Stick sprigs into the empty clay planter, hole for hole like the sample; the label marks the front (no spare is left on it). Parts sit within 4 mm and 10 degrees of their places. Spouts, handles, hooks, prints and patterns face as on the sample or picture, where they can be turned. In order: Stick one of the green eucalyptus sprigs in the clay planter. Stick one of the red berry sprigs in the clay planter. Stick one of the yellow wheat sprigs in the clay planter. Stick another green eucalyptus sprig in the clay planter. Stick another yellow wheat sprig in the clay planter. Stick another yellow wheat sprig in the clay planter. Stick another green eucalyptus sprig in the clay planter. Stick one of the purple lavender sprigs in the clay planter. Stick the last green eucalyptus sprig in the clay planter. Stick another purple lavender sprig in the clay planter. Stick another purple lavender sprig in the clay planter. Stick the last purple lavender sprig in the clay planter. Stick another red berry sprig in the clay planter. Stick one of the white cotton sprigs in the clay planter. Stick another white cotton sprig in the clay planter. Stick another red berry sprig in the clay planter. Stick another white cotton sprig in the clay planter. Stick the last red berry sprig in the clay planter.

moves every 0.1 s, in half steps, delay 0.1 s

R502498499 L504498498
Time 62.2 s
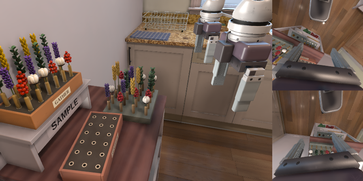C533 R562572414500600500505500400094e587450404 L550563337499600500506500400094e588451316

B502497497
B509490489
B517481478
B525472468
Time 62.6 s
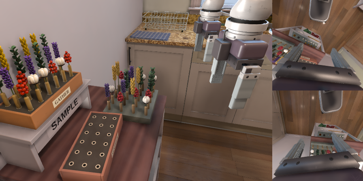C533 R562571417500600500503500400094e586450406 L548562340499600501504501400094e586451318

B531463460
L491502509 B536457453
R498502505 B538453448
B540451446
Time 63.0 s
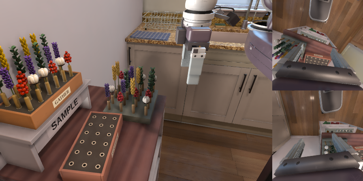C533 R556572443500600500490500400094e581450427 L532563369499600500491500400094e570451339

B539452447
B537454450
B534459455
B529466462
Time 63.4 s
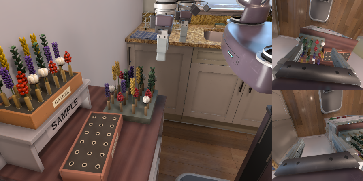C533 R556572476500600499475499403094e577450455 L520563406500600500475500403094e552451370

B522474470
B514483481
B507493492
hold
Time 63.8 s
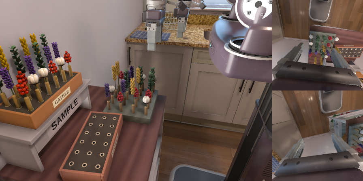C533 R557572492500600499467499406094e577450471 L516563425500600500468500405094e545450389

hold
hold
hold
hold
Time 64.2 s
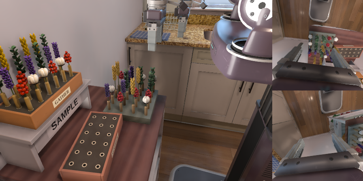C533 R558571490500600500467500405094e577450472 L517562423499600501468501405094e544451390

hold
hold
hold
L500510487500496500460
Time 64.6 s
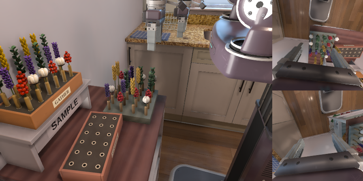C533 R557572491500600499467499405094e577450472 L516563424500600500468500405094e544451390

L496524480500490500460
L490542469500484500460
L486552462500482500477
L488552461500482500500
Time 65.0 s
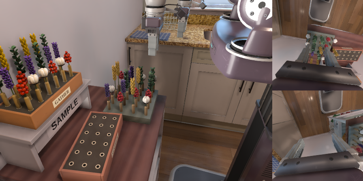C533 R557572491500600499467500405094e577450472 L515570419500600500476500403036e541453391

L492546468500484500500
L497534479
L500522488501496502500
L502514495
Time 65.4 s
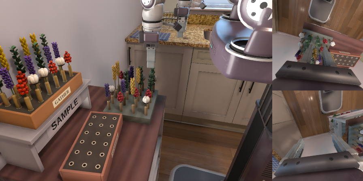C533 R557572490500600499467500405094e577450472 L513579413500600500485500401035e534458393

L501508497
L501504497
L501502497
hold
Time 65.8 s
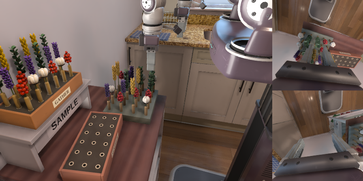C533 R557572491500600499467500405094e577450472 L512581413500600500486500401035e533460393

hold
L504500498
hold
hold
L501498497
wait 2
L503498496
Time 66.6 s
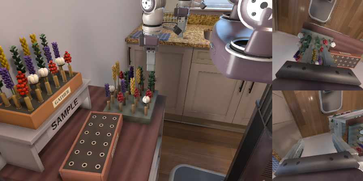C533 R557572491500600499467500405094e577450472 L512581413500600500486500401035e533460394

hold
L503496496
hold
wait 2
L503510496
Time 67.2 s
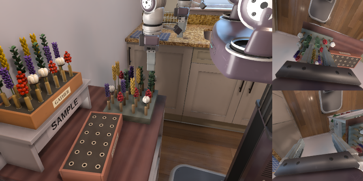C533 R557572491500600499467500405094e577450472 L513581413500600500486500401035e533460393

L503522496
L503530496
L501532497
L501528497
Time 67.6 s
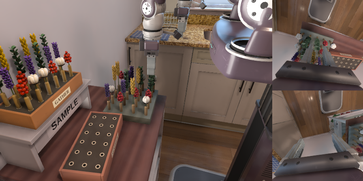C533 R557572491500600499467500405094e577450472 L513586413500600500486500401035e531463395

L501520497
L501512497
L502504499
hold
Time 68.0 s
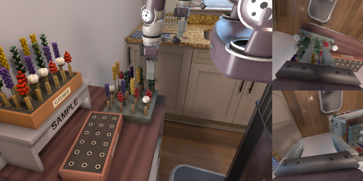C533 R557572491500600499467500405094e577450472 L513590413500600500486500401035e528467397

hold
L501500497500500500481
hold
hold
hold
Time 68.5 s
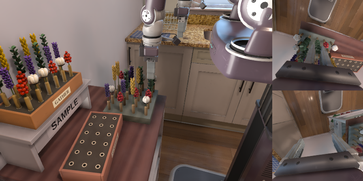C533 R557572491500600499467500405094e577450472 L513591413500600500486500401019e528467397

L503498496500500500497
hold
hold
hold
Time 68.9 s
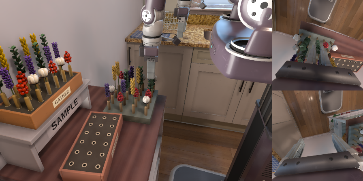C533 R557572491500600499467500405094e577450472 L513591413500600500486500401015e528467397

L502488499
L502474499
L502466499
hold
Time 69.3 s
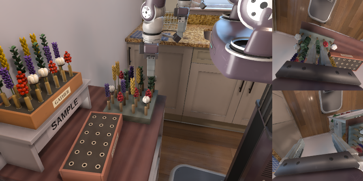C533 R557572491500600499467500405094e577450472 L513587413500600500486500401015e530465396

L503494496
hold
hold
L502484499
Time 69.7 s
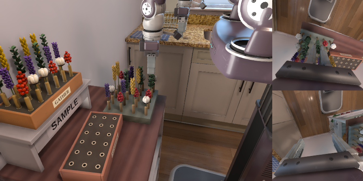C533 R557572491500600499467500405094e577450472 L513586413500600500486500401015e531463395

L501462497
L501432493
L497408490
L491400480
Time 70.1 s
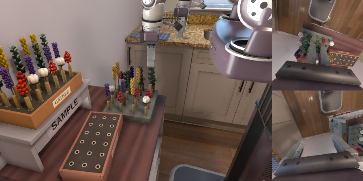C533 R557572491500600499467500405094e577450472 L512575412500600500486500401015e535457391

L482402467
L468430445
L453470423
L444502410
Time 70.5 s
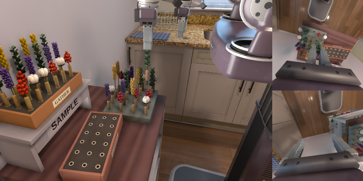C533 R558572491500600499467499405094e577450472 L507558403500600501486501401015e543447378

L440516407
L439522408
L440524410
L438522411
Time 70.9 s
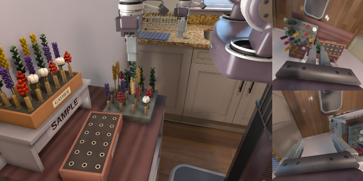C533 R557572490500600499467500405094e577450472 L492562381500600501486501401015e533450369

L436522412
L432524412
L431524415
L431524415
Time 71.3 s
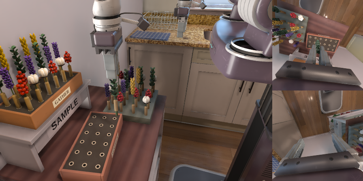C533 R557572490500600499467500405094e577450472 L479566365500600501486501401015e524454362

L432524416
L428526418
L427526419
L433526427
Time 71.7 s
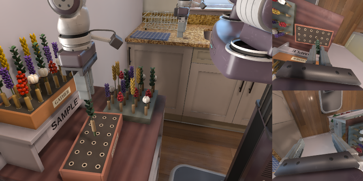C533 R557572490500600499467500405094e577450472 L463572348501600500486500401015e514464353

L439524438501500502500
L454522452
L469518469
L487512484
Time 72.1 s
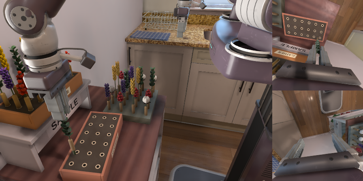C533 R557572490500600500467500405094e577450472 L451577336501600501486501401015e505475345

L497510495
L502506499
L503504501
hold
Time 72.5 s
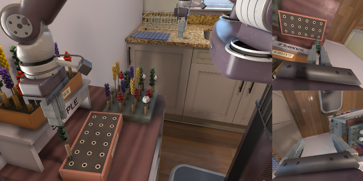C533 R557572490500600500467500405094e577450472 L450579334500600501486501401015e504478344

hold
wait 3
L503498501
L504498503
hold
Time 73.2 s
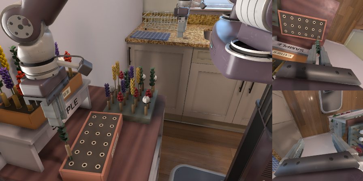C533 R557572490500600500467500405094e577450472 L450579335500600501486501401015e504478344

hold
L503484496
L502472492
L504480491
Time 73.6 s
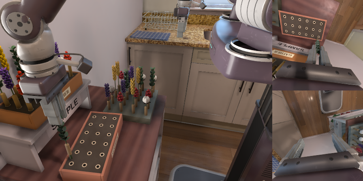C533 R557572490500600500467500405094e577450472 L450577334500600501486500401015e504477344

L504496491
L503506494
L501508497
L502506499498500501500
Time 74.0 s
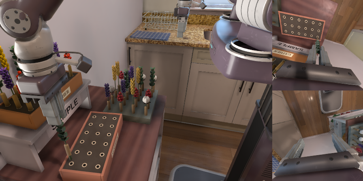C533 R557572490500600500467500405094e577450472 L451577333500600501486501401015e505477343

L503502501
hold
L503498501
hold
hold
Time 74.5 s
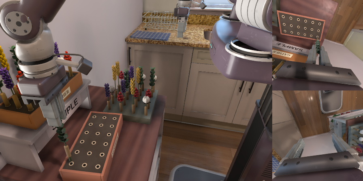C533 R557572490500600500467500405094e577450472 L451578333500600500486500401015e504477343

L503500501
L503504501
L504510500
L504514500
L503520501
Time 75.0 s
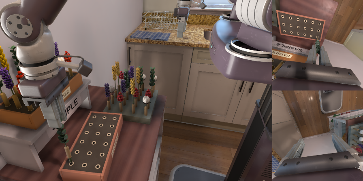C533 R557572490500600500467500405094e577450472 L451579333500600500486500401015e504478343

L503524501
L503520501
L502514499
L502510499
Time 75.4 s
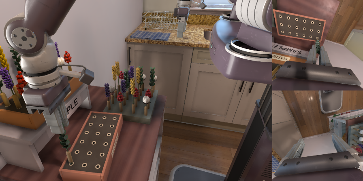C533 R557572490500600500467500405094e577450472 L451584333500600500486500401015e502481343

L503504501
hold
L503498501
hold
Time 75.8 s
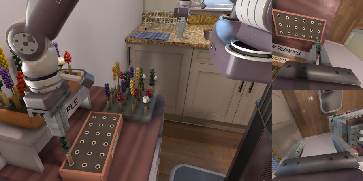C533 R557572490500600500467500405094e577450472 L451586333500600500486500401015e502482343

hold
L502498499500498500519
hold
L503496501500500500500
hold
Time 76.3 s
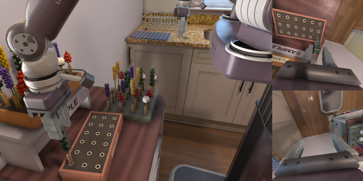C533 R557572490500600500467500405094e577450472 L451586333500600500487500401034e502482343

L503498501
hold
hold
hold
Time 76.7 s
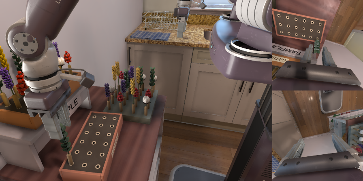C533 R557572490500600500467500405094e577450472 L451586333500600500486500401034e502482343

hold
hold
hold
hold
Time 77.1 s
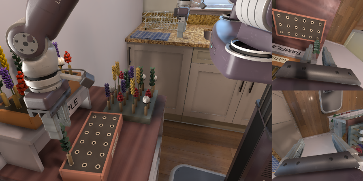C533 R557572490500600500467500405094e577450472 L451586333500600500486500401034e502482343

hold
hold
hold
hold
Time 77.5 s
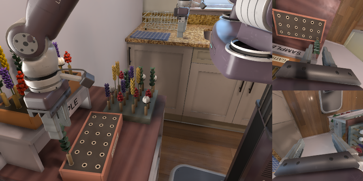C533 R557572490500600500467500405094e577450472 L451586333500600500486500401034e502482343

hold
L504478503
L506458506
L514442526500502500500
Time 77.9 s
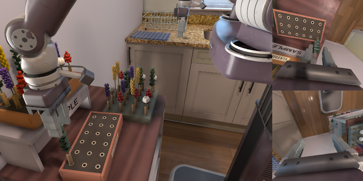C533 R557572490500600500467500405094e577450472 L451583333500600500486500401034e502481343

L524436548500504500500
L536456571500504500500
L545482587499504498500
L546498593501506497500
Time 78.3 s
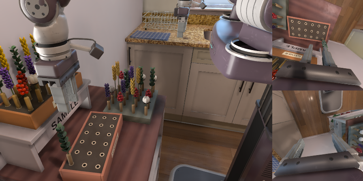C533 R557572490500600500467500405094e577450472 L457573345499600499484499401034e508470349

L546502593502506499500
L548504592502504499500
L548504592500504500500
L548504592500506500500
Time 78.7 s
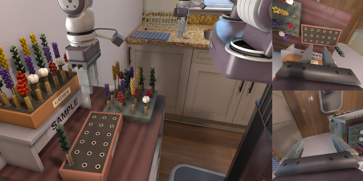C533 R557572490500600500467500405094e577450472 L466573365500600499480499402034e513465360

L546506593502506499500
L546508593502506499500
L544510590502506499500
L541514580
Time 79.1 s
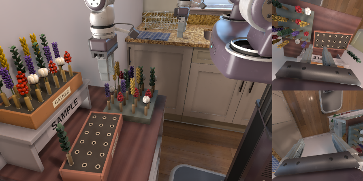C533 R557572490500600500467500405094e577450472 L476575386499600499476499403034e517463372

L534516566502504499500
L524516544
L513516525
L506514511
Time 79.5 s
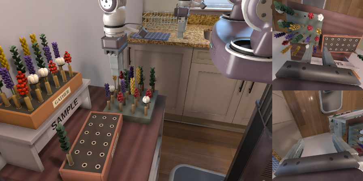C533 R557572491500600499467500405094e577450472 L482578398500600499474499404034e519464381

L503512501
hold
L501502497
L502500499
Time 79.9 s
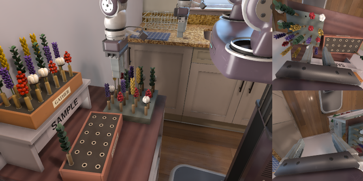C533 R557572490500600499467500405094e577450472 L482581399500600500474500404034e518466382

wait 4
L501500497
L502500495
hold
hold
